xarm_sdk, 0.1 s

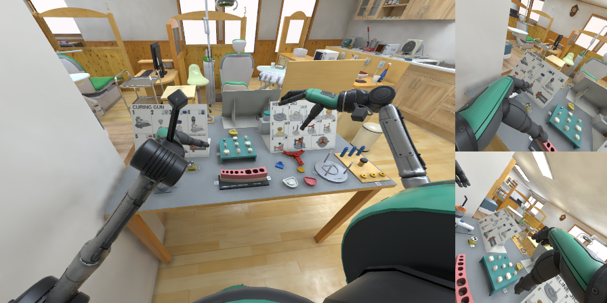R 473 -419 358, 49 29 -82, 69 44 57, 96, tips 15 -12 123, 21 106 124, 4 106 125, -13 107 122, -28 104 102. L 465 -48 349, 55 -62 -57, -75 -66 -1, 96, tips 15 12 123, 21 -106 124, 4 -106 125, -13 -107 122, -28 -104 102. Base. Head -20 40. Camera 84 -30 612, 71 -26 -65, -34 -94 0
right.set_servo_cartesian([472.8, -419.5, 357.5, 145.1, 0.8, 121.9])
right.set_gripper_position(850)
right.move_thumb(14.9, -12.1, 123.1)
right.move_index(21.1, 105.7, 124.2)
right.move_middle(4.0, 106.3, 125.3)
right.move_ring(-12.5, 106.7, 121.6)
right.move_little(-28.1, 104.4, 102.2)
left.set_servo_cartesian([465.2, -47.6, 348.5, -179.1, -55.5, -49.4])
left.set_gripper_position(850)
left.move_thumb(15.0, 12.0, 123.1)
left.move_index(21.1, -105.7, 124.2)
left.move_middle(4.0, -106.2, 125.3)
left.move_ring(-12.6, -106.9, 121.5)
left.move_little(-28.1, -104.4, 102.2)
base.move(0.0, 0.0, 0.0)
head.move(-20.0, 40.0)

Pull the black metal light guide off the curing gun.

right.set_servo_cartesian([473.9, -418.9, 357.4, 145.2, 0.8, 121.9])
right.move_thumb(14.9, -12.0, 123.1)
left.set_servo_cartesian([466.3, -47.0, 348.1, -179.2, -55.4, -49.3])
base.move(15.5, -9.5, 6.4)
